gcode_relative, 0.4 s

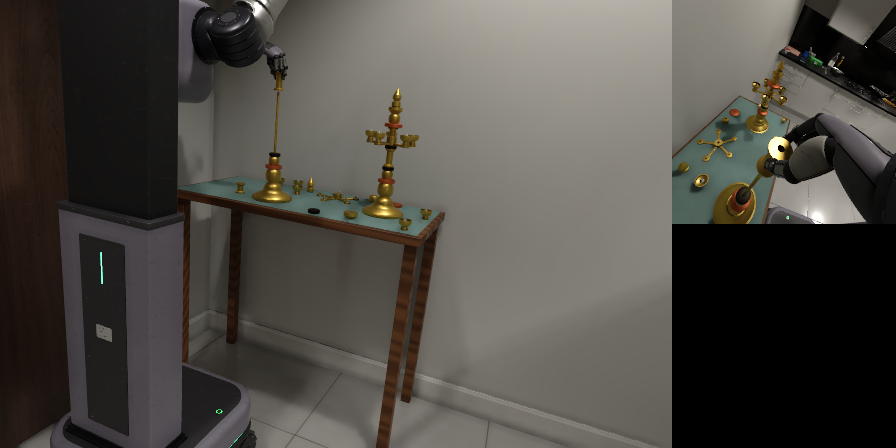R 487 -34 1160, 38 -8 -92, -18 -98 0, 8, tips 14 24 104, 14 52 105, 6 37 53, -8 36 47. Base. Camera -823 -776 1089, 90 35 -25, 38 -92 10

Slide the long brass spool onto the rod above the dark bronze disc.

G91 G1 X-0.5 Y0.5 Z-32.5 A0.0 B0.0 C0.0 S0.0
